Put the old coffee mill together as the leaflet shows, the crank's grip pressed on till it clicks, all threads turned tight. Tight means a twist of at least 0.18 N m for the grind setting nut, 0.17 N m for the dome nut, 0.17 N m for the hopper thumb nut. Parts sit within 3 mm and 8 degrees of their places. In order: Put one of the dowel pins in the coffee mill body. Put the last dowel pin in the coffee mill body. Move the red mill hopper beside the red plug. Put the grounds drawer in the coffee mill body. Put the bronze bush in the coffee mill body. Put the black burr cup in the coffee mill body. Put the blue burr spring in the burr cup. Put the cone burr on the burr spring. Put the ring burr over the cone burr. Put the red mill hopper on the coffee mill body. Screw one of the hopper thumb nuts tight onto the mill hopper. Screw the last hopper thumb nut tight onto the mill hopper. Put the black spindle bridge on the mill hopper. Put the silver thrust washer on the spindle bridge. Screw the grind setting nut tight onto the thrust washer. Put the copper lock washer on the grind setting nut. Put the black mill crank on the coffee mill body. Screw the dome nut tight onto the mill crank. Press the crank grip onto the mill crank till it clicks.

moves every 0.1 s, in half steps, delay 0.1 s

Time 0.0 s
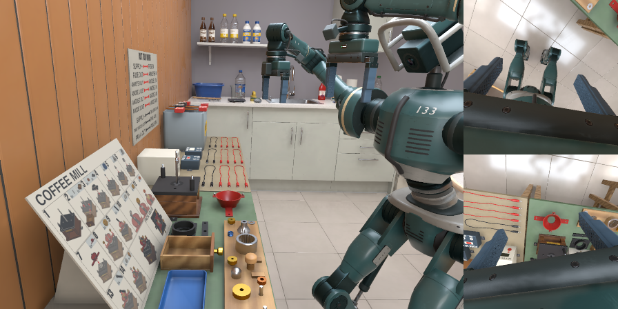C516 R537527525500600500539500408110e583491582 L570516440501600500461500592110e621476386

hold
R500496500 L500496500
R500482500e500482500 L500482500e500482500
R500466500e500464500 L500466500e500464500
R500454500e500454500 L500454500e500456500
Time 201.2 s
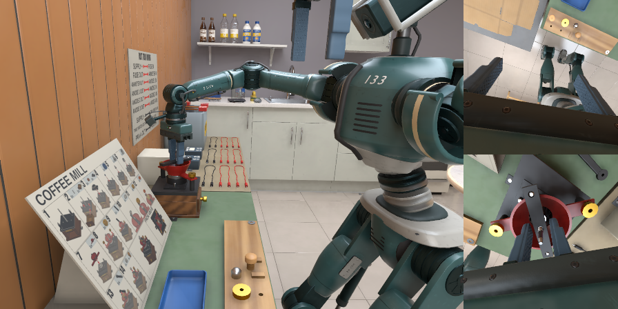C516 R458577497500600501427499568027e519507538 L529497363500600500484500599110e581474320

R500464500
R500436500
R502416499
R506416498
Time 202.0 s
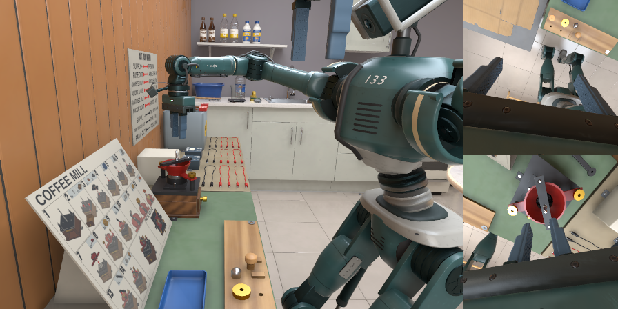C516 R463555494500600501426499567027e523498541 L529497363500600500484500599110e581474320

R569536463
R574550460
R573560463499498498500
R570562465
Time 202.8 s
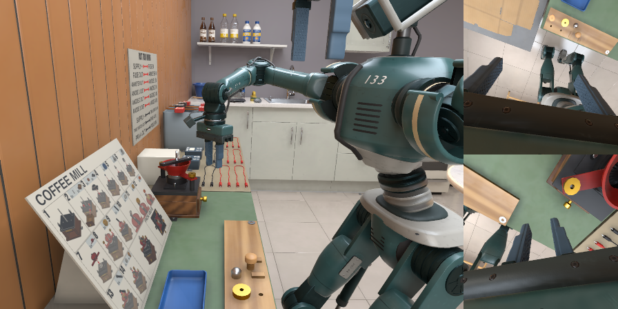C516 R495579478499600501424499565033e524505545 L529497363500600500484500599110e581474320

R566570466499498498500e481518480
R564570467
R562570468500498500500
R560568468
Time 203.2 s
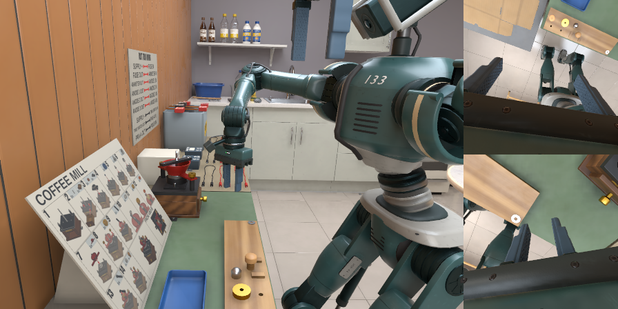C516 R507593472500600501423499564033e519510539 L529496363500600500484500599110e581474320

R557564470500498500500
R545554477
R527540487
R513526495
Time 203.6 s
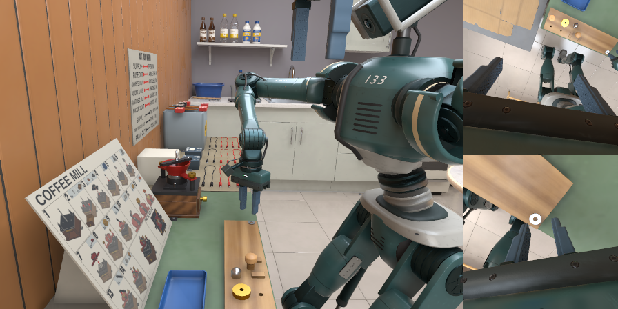C516 R519607466500600501423499563033e515518533 L529497363500600500484500599110e581474320

hold
hold
hold
hold
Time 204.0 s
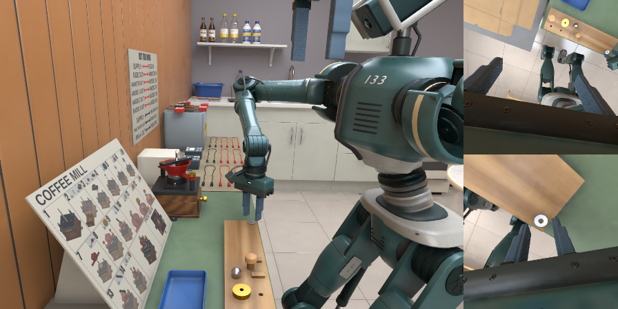C516 R519608465500600501423499563033e515519533 L529497363500600500484500599110e581474320

R500512500
R498524501497498499500
R498524501
R500518500e498506494
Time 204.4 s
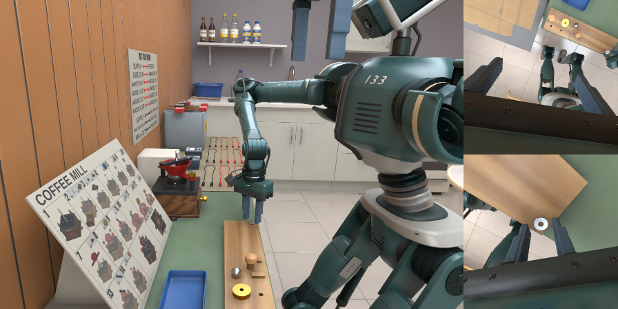C516 R519612465500600499422501563033e515521533 L529497363500600500484500599110e581474320

R500510500e496500491
hold
R500502500
R500502500500500500467
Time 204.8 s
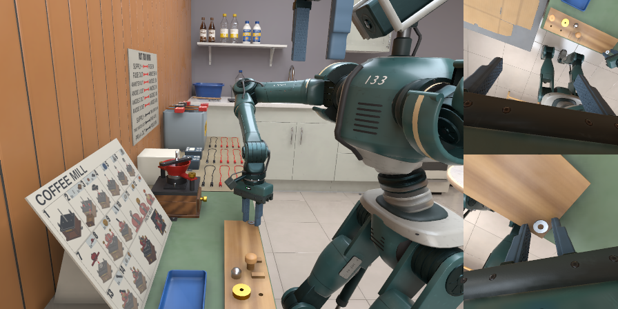C516 R519613465500600500422500563033e515521532 L529497363500600500484500599110e581475320

hold
hold
hold
R500498500
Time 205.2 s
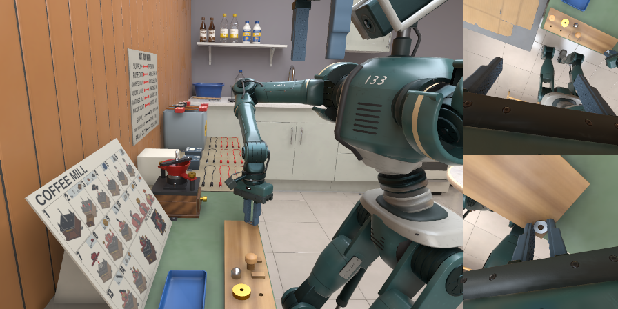C516 R519613465500600500422500563020e514521532 L529496363500600500484500599110e581475320

R496482502
R489458505
R474438515
R456430525
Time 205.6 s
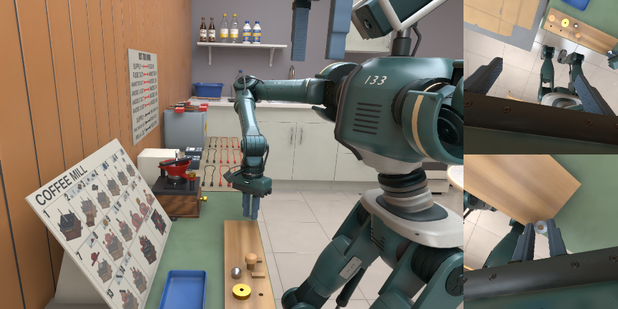C516 R516605467500600500422500563019e516516535 L529497363500600500484500599110e581475320

R442430533
R437436535
R432440539
R430444540e519474520
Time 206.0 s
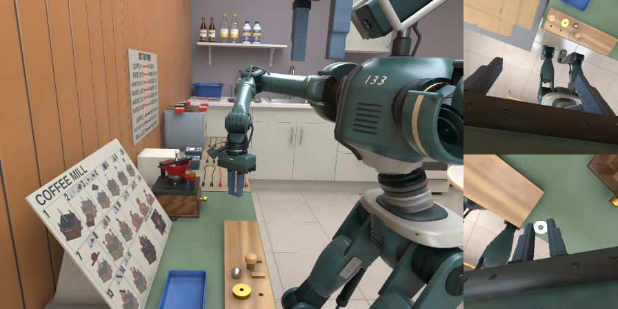C516 R503590475500600500422500563019e522509543 L529497363500600500484500599110e581475320

R428446541e518472516
R428448541
R428448541
R427446539
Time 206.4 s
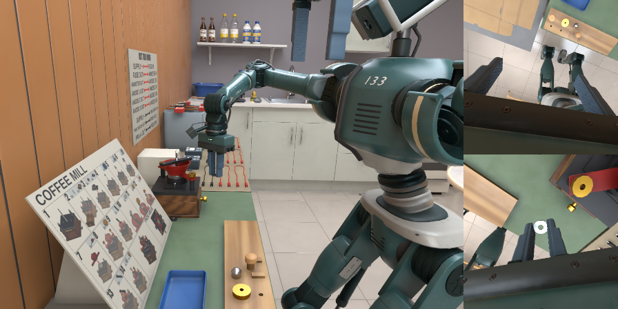C516 R487579483500600500422500563019e525504546 L529496363500600500484500599110e581475320

R428446541
R430448540
R430448540
R429452538
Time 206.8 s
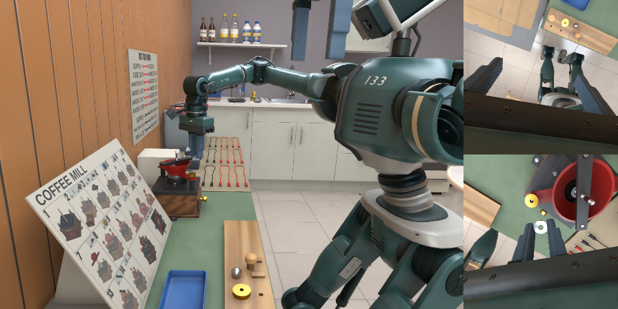C516 R471567492501600500422500563019e525502545 L529496363500600500484500599110e581475320

R438466534
R452482526
R468500518
R484512509
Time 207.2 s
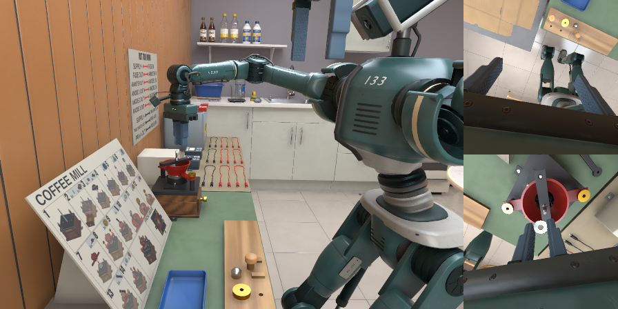C516 R460562498501600500422500563019e522501541 L529497363500600500484500599110e581475320

R495512504
hold
R500500500
hold
R499500498
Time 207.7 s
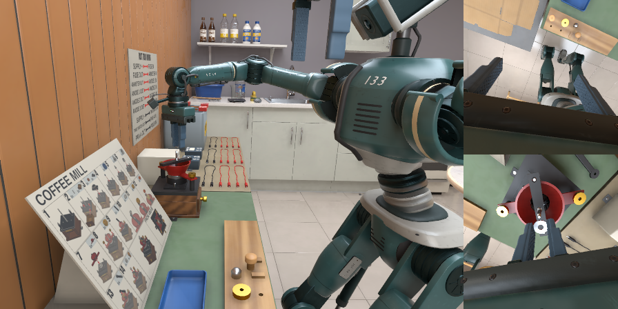C516 R459564499500600501422500563019e522502541 L529497363500600500484500599110e581475320

R495506493
R491512489501502497500
R492516490e486498482
R496516495
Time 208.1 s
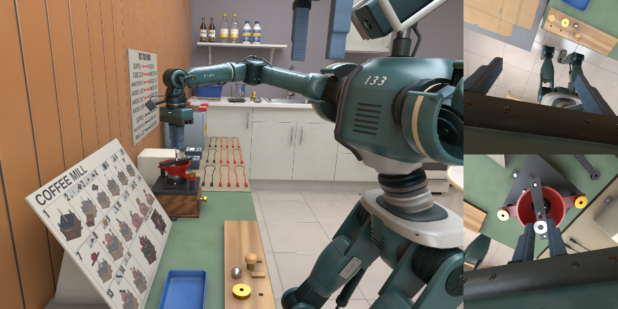C516 R458566497502600501423501564019e520502538 L529496363500600500484500599110e581474320

R497516499
R500520500
R500520500
R500520500
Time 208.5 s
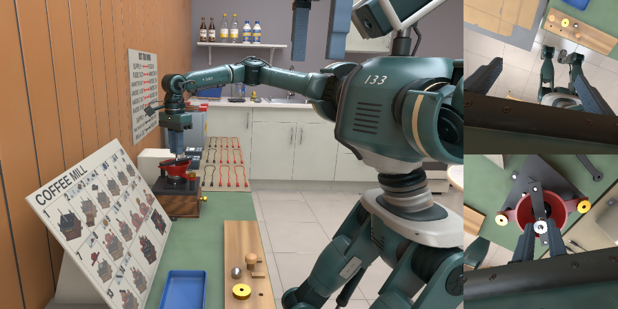C516 R458570496502600501423500564019e519503538 L529497363500600500484500599110e581474320

R500518500
R500516500
R500514500
R500512500
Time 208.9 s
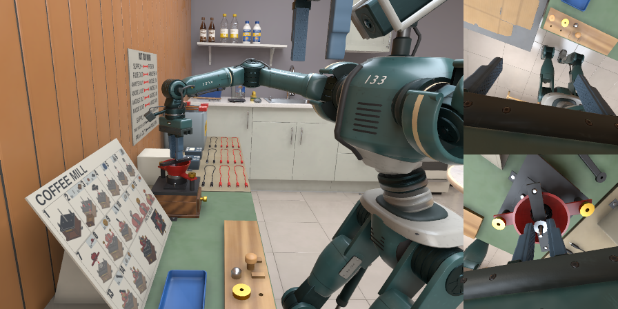C516 R458574496502600501423500564019e519505538 L529497363500600500484500599110e581474320

R500508500
hold
hold
R500500500500500500511
hold
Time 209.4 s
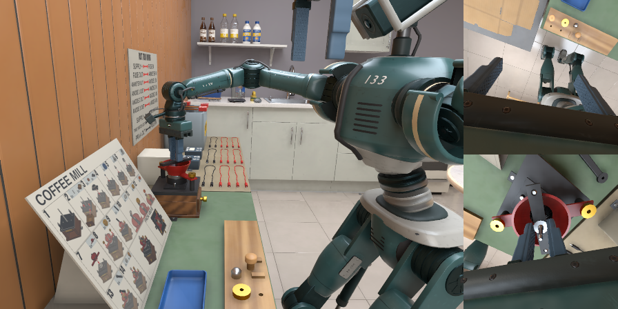C516 R458575496501600501423500564019e519505538 L529497363500600500484500599110e581474320

hold
hold
R500496500
R500474500
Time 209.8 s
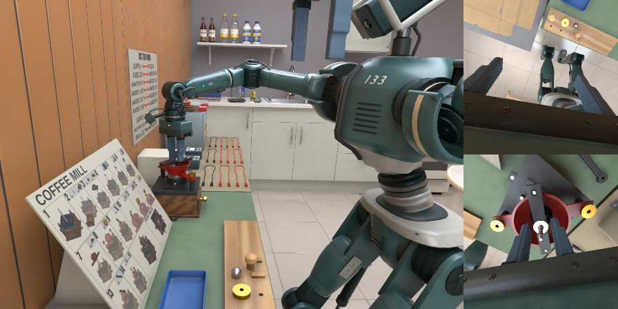C516 R458575496501600501423500564030e519505538 L529497363500600500484500599110e581474320

R501448497
R503426492500498500500
R506418484
R514432470500498500500
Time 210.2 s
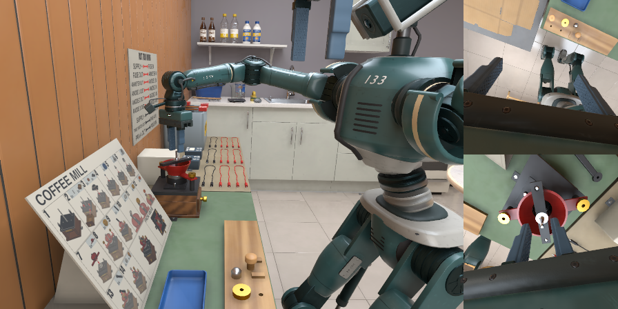C516 R458562495501600501422500563030e520500538 L529496363500600500484500599110e581474320

R520456455500496500503
R529484438500494500500e495480483
R535506423500494500500
R539526417500492500500
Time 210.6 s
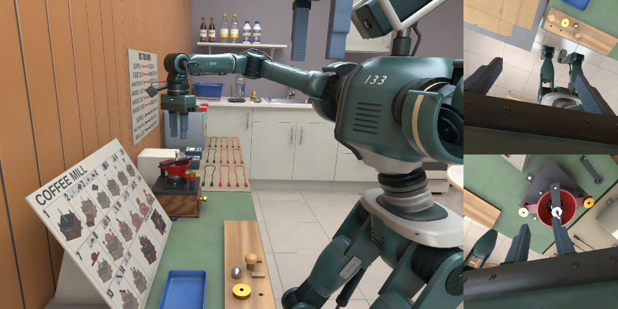C516 R465555482501600501420500560033e519496534 L529497363500600500484500599110e581474320

R538538415500492500504
R539544417500492500500
R539546417500492500500
R538546415500492500500
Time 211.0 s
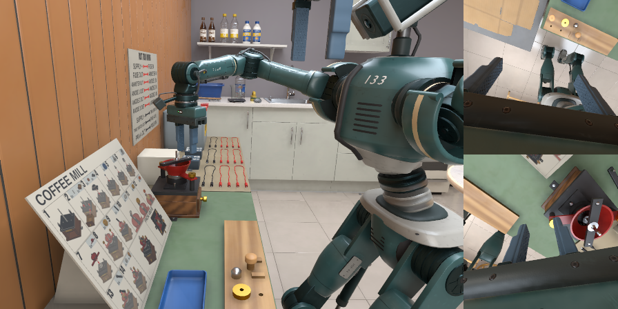C516 R472563466500600501417500555037e514498526 L529496363500600500484500599110e581474320

R538546415498494501503
R539546417498494501500e479510444
R539544417500492500500
R539544417500492500500
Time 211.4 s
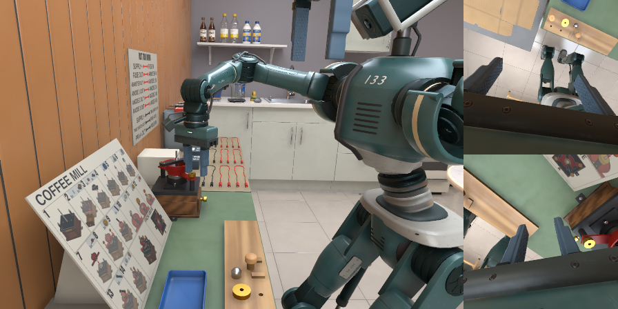C516 R481573447500600501414499551040e509501513 L529497363500600500484500599110e581475320

R538546415498492501503
R538546415498492501500
R538544415500492500500
R539544417500492500500
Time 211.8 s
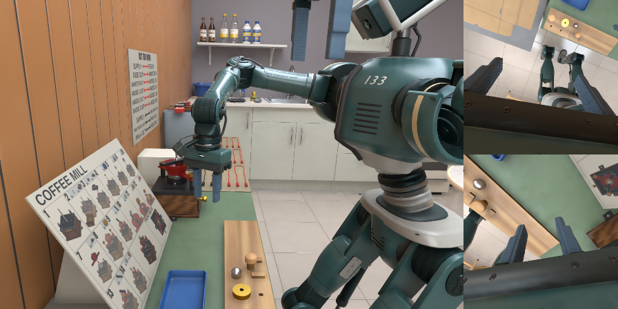C516 R490583428500600501411500546043e506506496 L529496363500600500484500599110e581475320

R539546417498492501504
R539546417498492501500
R537544417498494501500
R538544415498494501500
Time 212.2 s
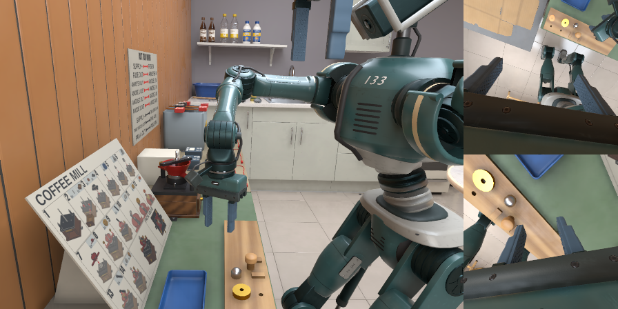C516 R499593410500600501408500540047e507514479 L529496363500600500484500599110e581475320

R538546415500492500503
R535544423500492500500
R532540430498494501500
R521534452499496503500
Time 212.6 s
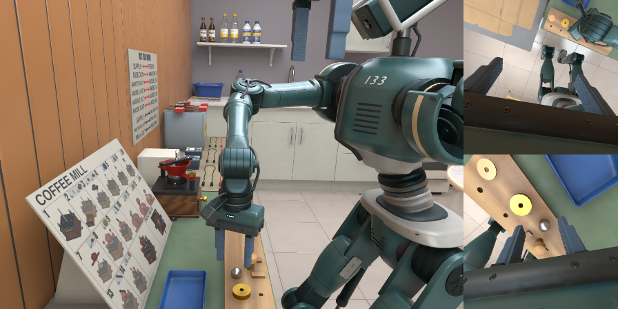C516 R507603392500600500406500535050e513522462 L529497363500600500484500599110e581475320

R512528476
R505516491
hold
R500500500
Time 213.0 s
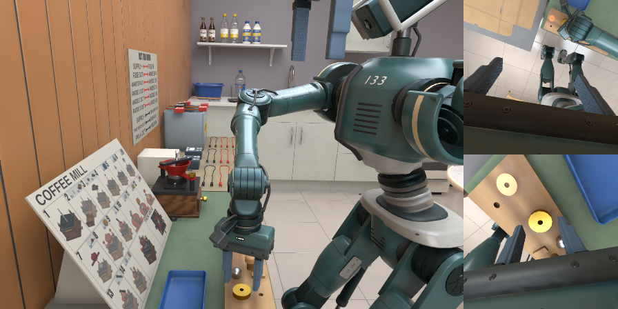C516 R510607387499600500406499534050e516525458 L529497363500600500484500599110e581475320

hold
R499502498
R500514500499498498500
R500524500
R500524500
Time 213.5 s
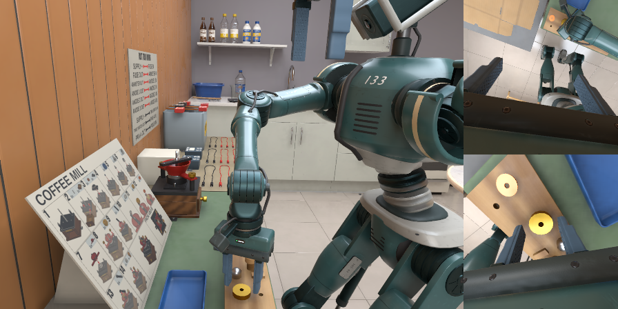C516 R510610387500600500406500533050e516527458 L529497363500600500484500599110e581475320

R502518499
hold
R498502501
R498500501500500500460
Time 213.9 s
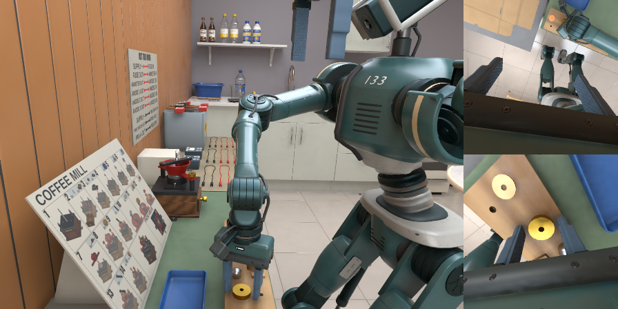C516 R510612387500600500406500533050e517529457 L529497363500600500484500599110e581475320

R498500501500500500460
R500500500500500500460
R500500500500500500463
R500496500
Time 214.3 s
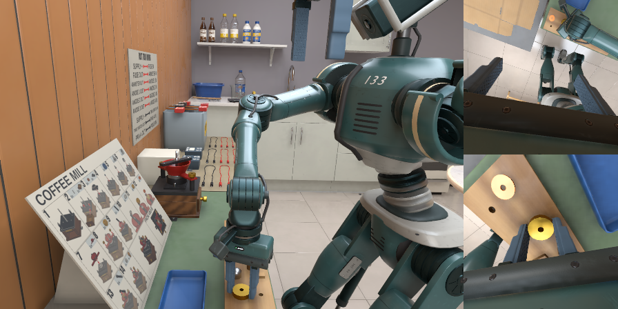C516 R510612387500600500406500533036e516529457 L529497363500600500484500599110e581475320

R498476505
R495452513e485458521
R486434534
R476428558500498500500
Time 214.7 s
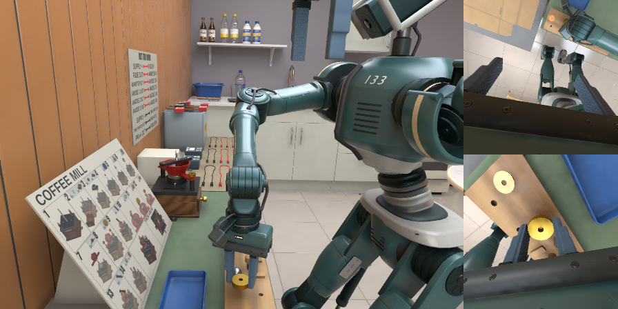C516 R508604391500600500406500533036e513521462 L529496363500600500484500599110e581474320

R468434574
R464444584
R461454590
R459460593502498499500
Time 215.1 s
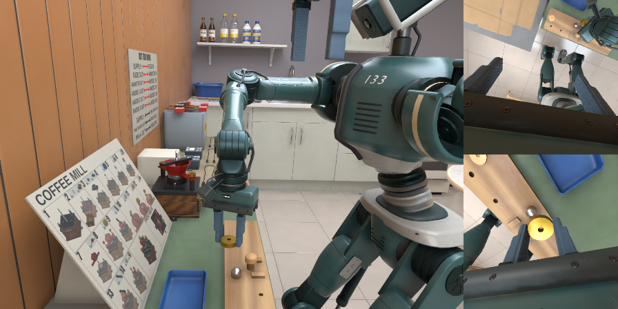C516 R500591409500600499405500532036e507511480 L529497363500600500484500599110e581474320

R457464596
R459466595
R459468595500498500500
R458470598
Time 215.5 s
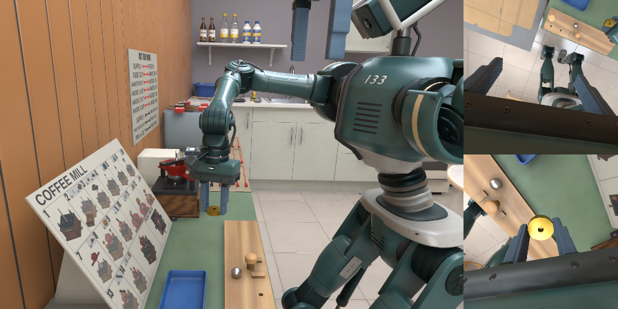C516 R490583432499600500405500531036e506506501 L529497363500600500484500599110e581474320

R458470598
R459470595501498497500e519482577
R459468595e523480571
R457470596500498500500
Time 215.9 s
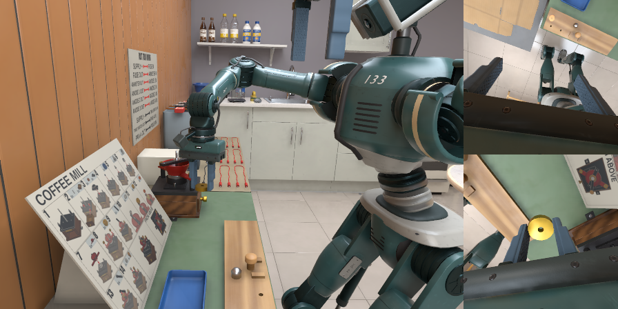C516 R481577451501600500405501530036e510502518 L529497363500600500484500599110e581474320

R459470595
R459468595
R457468594503498501500
R457468596
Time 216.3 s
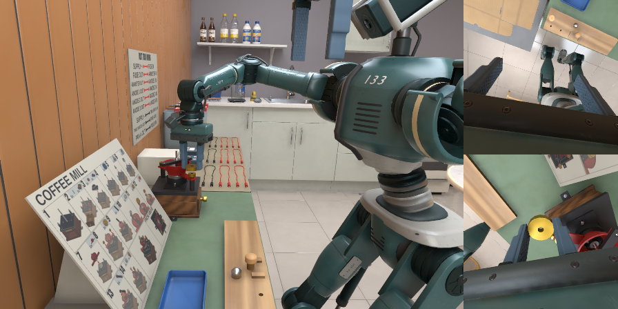C516 R471569474500600500404500528036e516501532 L529496363500600500484500599110e581474320

R457468596500498500500
R459470595500498500500
R461474590e519492525
R466480579
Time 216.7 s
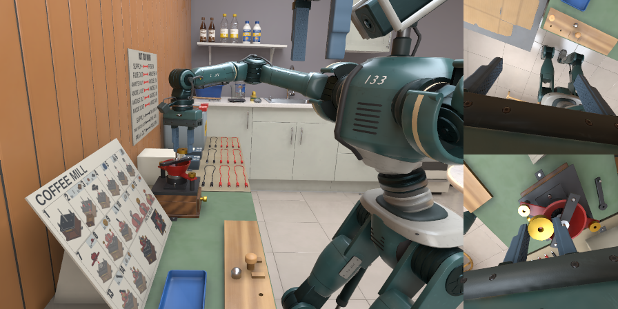C516 R463564492500600500404500527036e521501540 L529497363500600500484500599110e581474320

R477492553
R487504531
R495506513500498500500
hold
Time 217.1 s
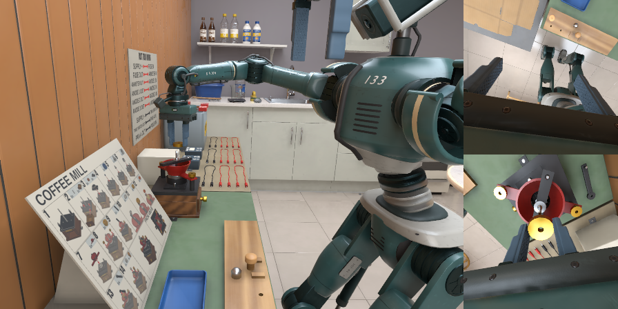C516 R459563500501600500404500527036e522502541 L529497363500600500484500599110e581474320

hold
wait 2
R495504489
R492508480503500501500
R494512481
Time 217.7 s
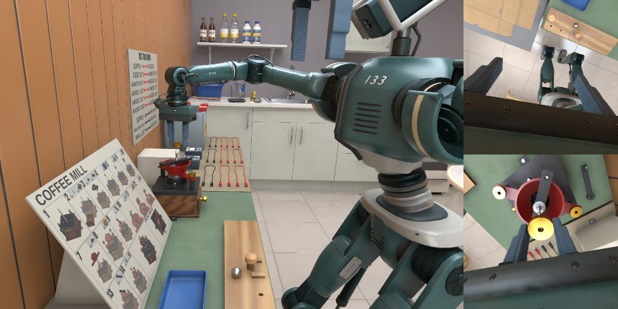C516 R458564498500600501404500527036e521502540 L529496363500600500484500599110e581474320

R496514486
R500518494
R499520498
R500522500
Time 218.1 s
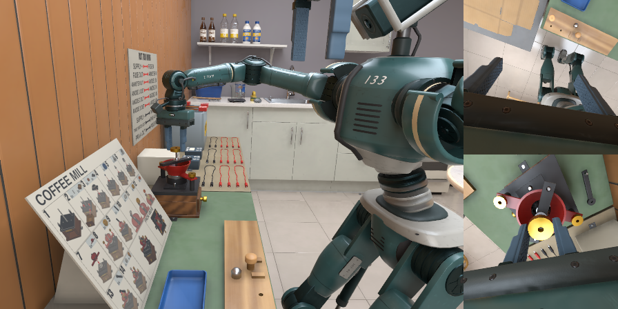C516 R458568496500600501404500527036e520503538 L529497363500600500484500599110e581474320

R500522500
R500514500
hold
hold
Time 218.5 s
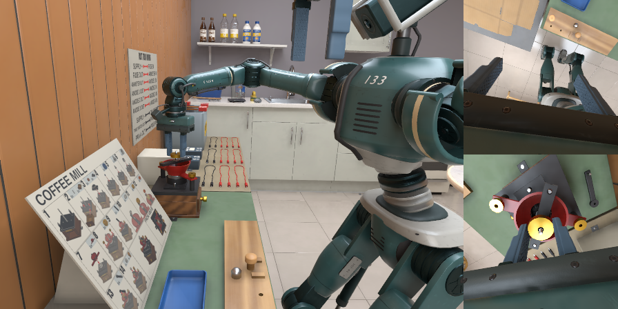C516 R458571496500600501404500527036e519504538 L529497363500600500484500599110e581474320

R500500500
R500502500
R500506500
R500508500
R500508500
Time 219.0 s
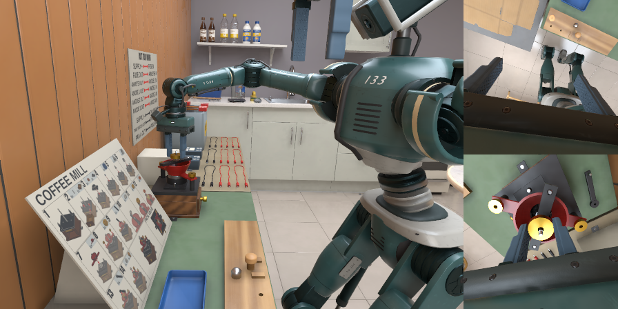C516 R458572496500600501404500527035e519505538 L529497363500600500484500599110e581474320

R500508500
R500512500
R500500500
hold
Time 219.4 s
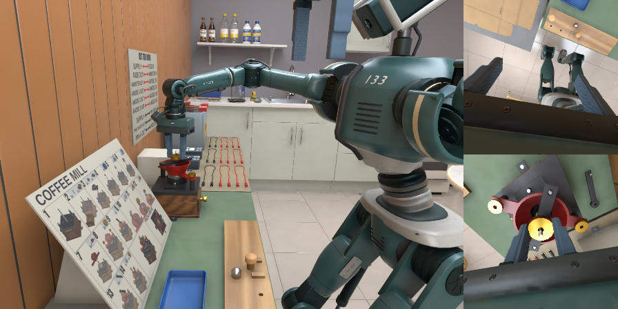C516 R458573496500600501404500527035e519505538 L529497363500600500484500599110e581474320

hold
hold
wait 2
R500500500500544500500
R498500501500586500500
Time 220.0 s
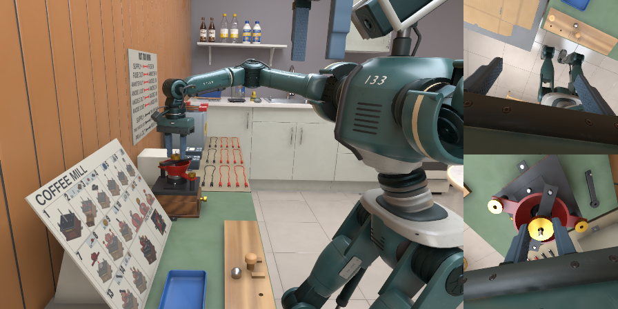C516 R458573496500600501405500530035e519505538 L529497363500600500484500599110e581474320

R498502501498602501500
R500500500500604500500
R500502500500602500500e501488497
R500502500500602500500
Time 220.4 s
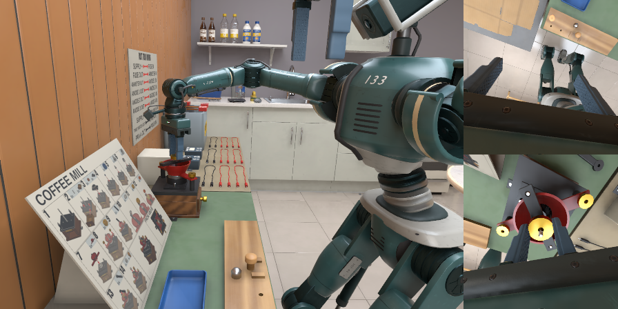C516 R458573496500600501453499588035e519504538 L529497363500600500484500599110e581475320

R500502500500604500500
R500500500500604500500
R500500500500602500500
R500500500500604500500
